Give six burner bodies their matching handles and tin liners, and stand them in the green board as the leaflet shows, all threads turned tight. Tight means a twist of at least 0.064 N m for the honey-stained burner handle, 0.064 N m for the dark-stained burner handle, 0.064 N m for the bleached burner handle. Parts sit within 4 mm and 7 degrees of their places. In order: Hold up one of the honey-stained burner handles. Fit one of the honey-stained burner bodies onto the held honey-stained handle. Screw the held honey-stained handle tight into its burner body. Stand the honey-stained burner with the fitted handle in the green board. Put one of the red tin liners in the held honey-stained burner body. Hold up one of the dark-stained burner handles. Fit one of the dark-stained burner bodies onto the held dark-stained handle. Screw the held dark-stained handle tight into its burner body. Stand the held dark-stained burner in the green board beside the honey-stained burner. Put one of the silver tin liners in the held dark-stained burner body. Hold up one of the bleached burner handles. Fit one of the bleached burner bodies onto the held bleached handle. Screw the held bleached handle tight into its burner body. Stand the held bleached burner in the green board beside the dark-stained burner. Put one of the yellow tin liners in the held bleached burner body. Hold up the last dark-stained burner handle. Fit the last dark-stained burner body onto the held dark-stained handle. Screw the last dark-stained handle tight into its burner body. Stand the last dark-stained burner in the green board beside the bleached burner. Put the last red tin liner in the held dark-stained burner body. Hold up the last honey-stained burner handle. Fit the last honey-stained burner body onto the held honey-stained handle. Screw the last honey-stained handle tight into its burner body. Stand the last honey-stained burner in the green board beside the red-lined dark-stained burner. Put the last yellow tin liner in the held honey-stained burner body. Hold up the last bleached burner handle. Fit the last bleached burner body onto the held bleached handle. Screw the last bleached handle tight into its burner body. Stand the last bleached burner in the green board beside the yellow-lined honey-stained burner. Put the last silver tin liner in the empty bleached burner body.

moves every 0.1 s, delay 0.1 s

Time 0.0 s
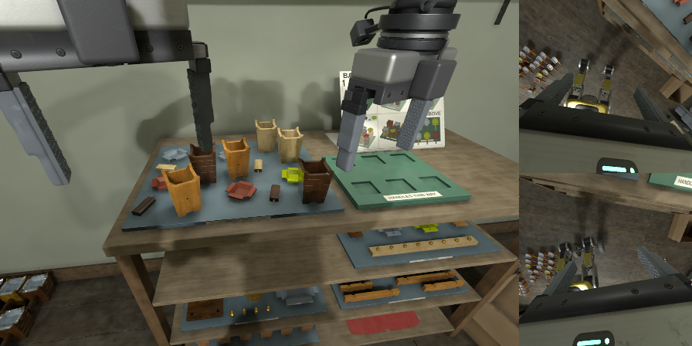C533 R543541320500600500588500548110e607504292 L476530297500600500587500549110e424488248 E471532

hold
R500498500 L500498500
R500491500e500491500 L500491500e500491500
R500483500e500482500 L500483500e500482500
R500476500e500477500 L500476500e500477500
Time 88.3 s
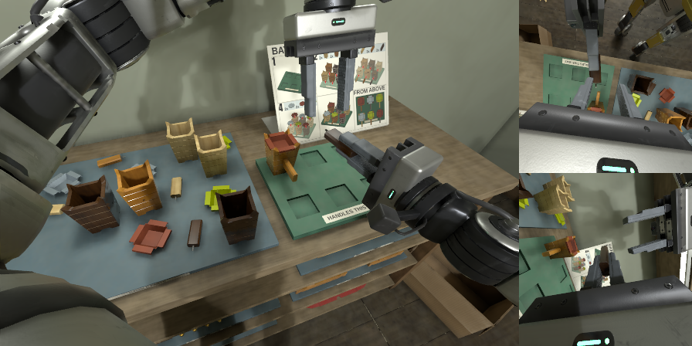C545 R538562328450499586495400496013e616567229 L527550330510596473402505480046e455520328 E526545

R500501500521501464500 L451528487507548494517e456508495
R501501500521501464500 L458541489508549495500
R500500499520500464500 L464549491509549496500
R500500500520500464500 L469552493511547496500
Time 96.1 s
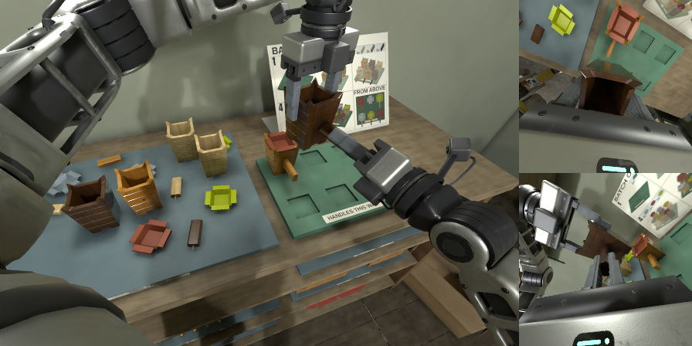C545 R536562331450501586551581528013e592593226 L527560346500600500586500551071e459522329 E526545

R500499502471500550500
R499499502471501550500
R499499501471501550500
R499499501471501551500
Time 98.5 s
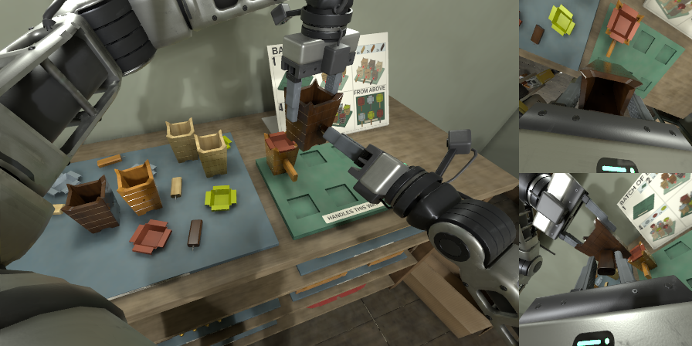C545 R535562332449501586575549544034e596591227 L527561346500600500586500550071e459522329 E526545

R500500500530499448500
R500500500530499449500
R500500499531499449500
R500500500531500448500
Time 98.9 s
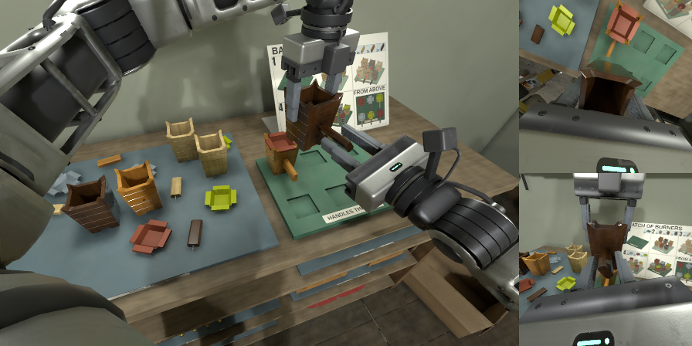C545 R535562332449501586579462548034e606580229 L527561346500600500586500550071e459522329 E526545

R500500500530500448500
R500500500530499449500
R500500500530499449500
R500500500530500448500
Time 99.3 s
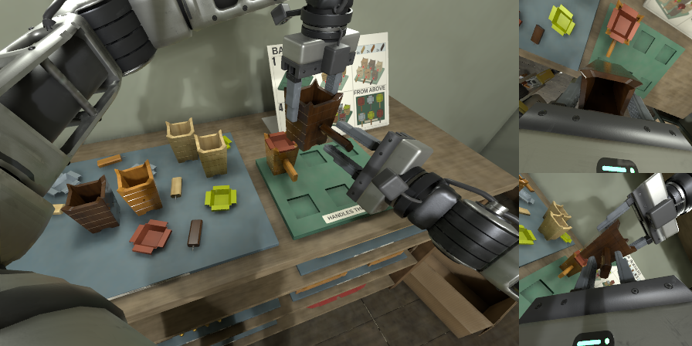C545 R535562332449501586524404515034e612572232 L527560346500600500586500550071e459522329 E526545

R500500500531500448500
R500500500531499448500
R500500500530499449500e509472509
R500500500530499449500
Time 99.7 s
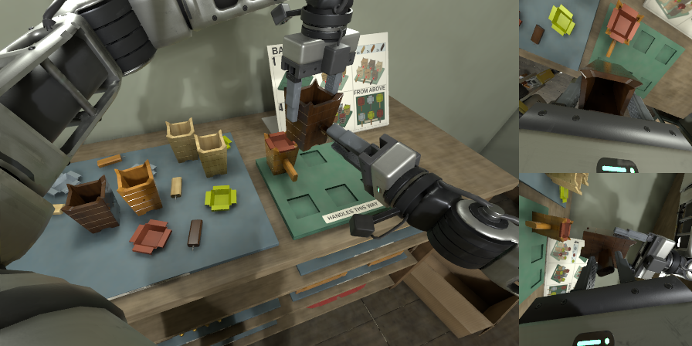C545 R535562332449501586450418471034e616563235 L527560346500600500586500550071e459522329 E526545

R500500500530499448500
R500500500530500448500
R500499500531499449500
R500500500531499448500
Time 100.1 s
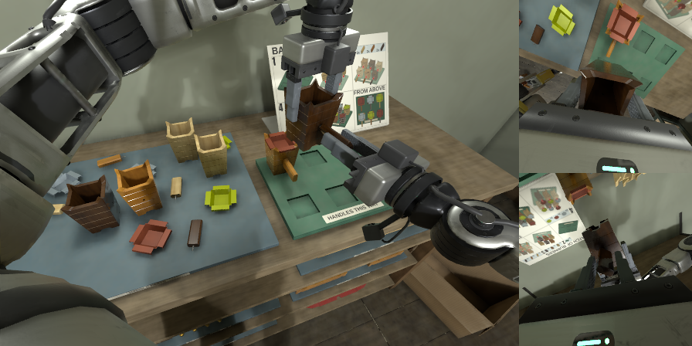C545 R535562332449501586414494450034e618550240 L527560346500600500586500550071e459522329 E526545

R500500500530499448500
R499500500523500460466
R500500500512500480500
hold
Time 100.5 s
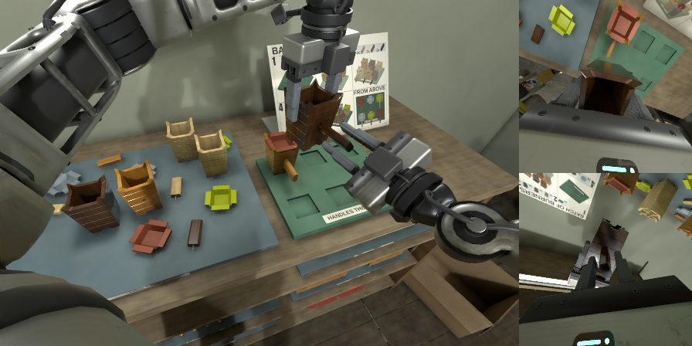C545 R535562332449501586434564460016e618538244 L527560346500600500586500550071e459522329 E526545

hold
R500500500492500512500
R499500500480500533500e501518494
R500500500472501548500
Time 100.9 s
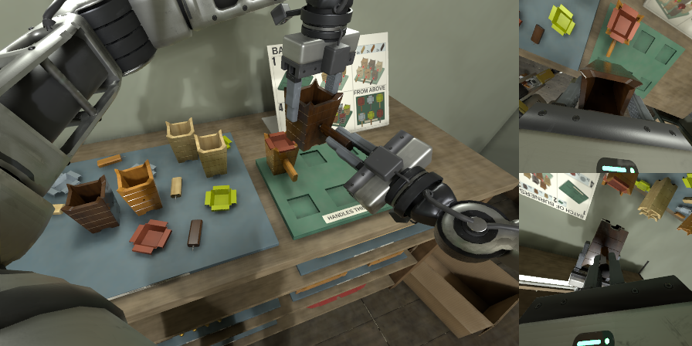C545 R535562332449501586427553456013e618538244 L527560346500600500586500551071e459522329 E526545

R500500500470501552500
R500500500469500552500
R499500500469500552500
R499500499469500552500
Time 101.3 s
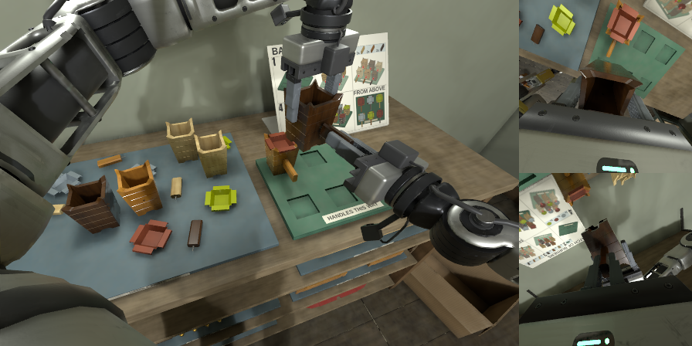C545 R535562332449501586418467452013e618551239 L527561346500600500586500551071e459523329 E526545

R499500499470500552500
R499500499470500551500
R499500500469500551500
R499500500469500552500
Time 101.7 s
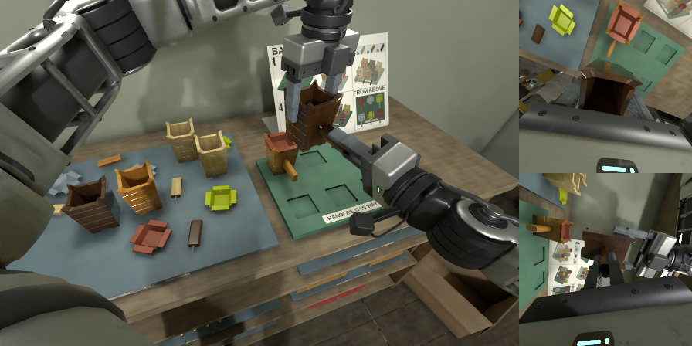C545 R535563332450501586470406484013e616563235 L527561346500600500586500551071e459523329 E526545

R499500500470500552500
R499500499470500552500
R499499499470500552500
R499499500470500552500e490517495
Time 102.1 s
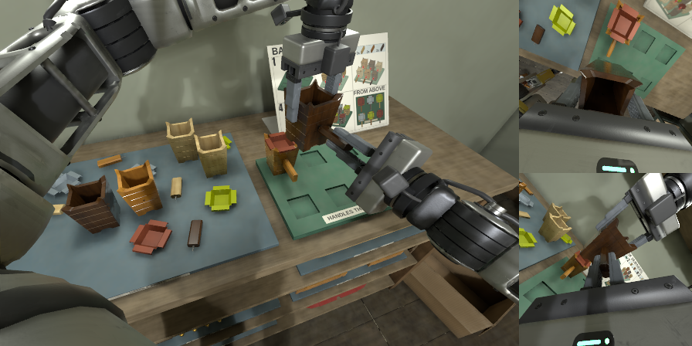C545 R535563332450501587545415527013e611573232 L527561346500600500586500550071e459522329 E526545

R499499500470500552500
R499499500470500552500
R499500500470500552500
R499500500471500552500
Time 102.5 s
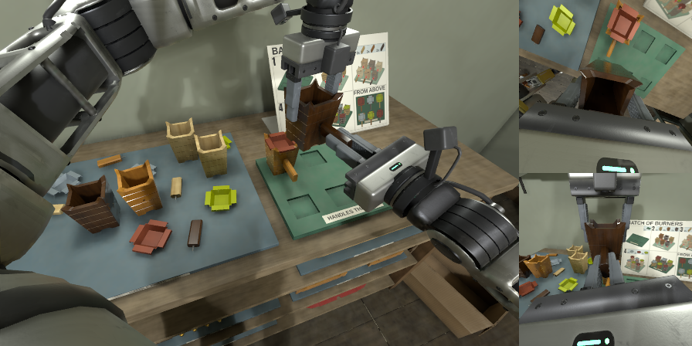C545 R535563332450502586586489550013e606581230 L527560346500600500586500550071e459522329 E526545

R499500500471500552500
R500499500470500552500
R500499500470500552500
R499499500470501552500
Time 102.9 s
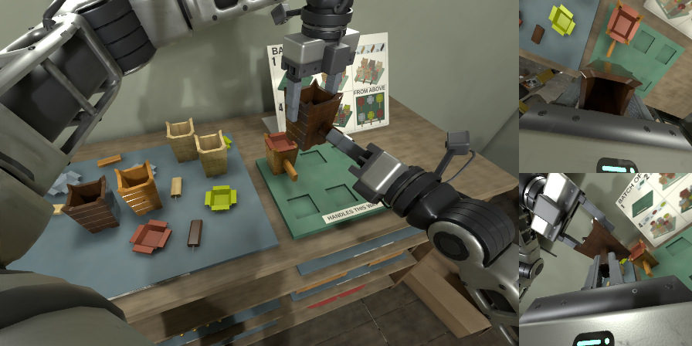C545 R535563332449502586562570535013e595591227 L527560346500600500586500551071e459522329 E526545

R499500500470501552500
R499500500470500552500
R500500500470500552500
R500500500470501552500
